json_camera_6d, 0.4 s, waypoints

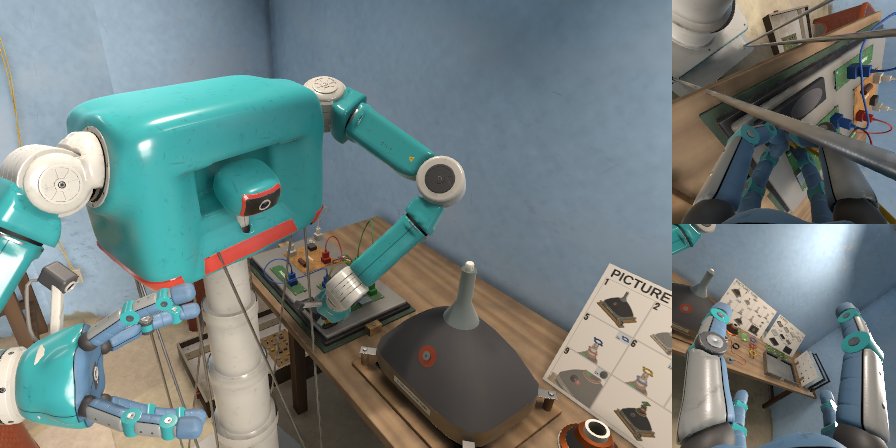R -132 122 408, 96 -6 27, 27 44 -85, 126, tips 0 -73 123, 72 0 123, 0 72 123, -72 0 123. L -22 224 1141, -21 42 88, -80 -60 9, 0, tips 0 9 120, 5 0 118, 0 -4 117, -19 0 124. Base. Camera 801, 0 -88 -47
{"right": {"position": [-0.132, 0.122, 0.408], "rotation": [0.065, -0.893, -0.445, 0.270, 0.445, -0.854], "gripper": 0.126, "thumb": [0.000, -0.073, 0.123], "index": [0.072, 0.000, 0.123], "middle": [0.000, 0.072, 0.123], "ring": [-0.072, 0.000, 0.123]}, "left": {"position": [-0.022, 0.224, 1.141], "rotation": [-0.563, 0.683, -0.465, -0.798, -0.596, 0.091], "gripper": 0.000, "thumb": [0.000, 0.009, 0.120], "index": [0.005, 0.000, 0.118], "middle": [0.000, -0.004, 0.117], "ring": [-0.019, 0.000, 0.124]}, "base": [0.000, 0.000, 0.000]}

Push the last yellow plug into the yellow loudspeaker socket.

{"right": {"position": [-0.132, 0.122, 0.408], "rotation": [0.065, -0.893, -0.445, 0.270, 0.445, -0.854], "gripper": 0.126, "thumb": [0.000, -0.073, 0.123], "index": [0.072, 0.000, 0.123], "middle": [0.000, 0.072, 0.123], "ring": [-0.072, 0.000, 0.123]}, "left": {"position": [-0.022, 0.228, 1.144], "rotation": [-0.563, 0.681, -0.467, -0.798, -0.596, 0.093], "gripper": 0.000, "thumb": [-0.001, -0.017, 0.099], "index": [-0.026, 0.000, 0.084], "middle": [0.000, 0.026, 0.085], "ring": [0.028, -0.002, 0.075]}, "base": [0.000, 0.000, 0.000]}
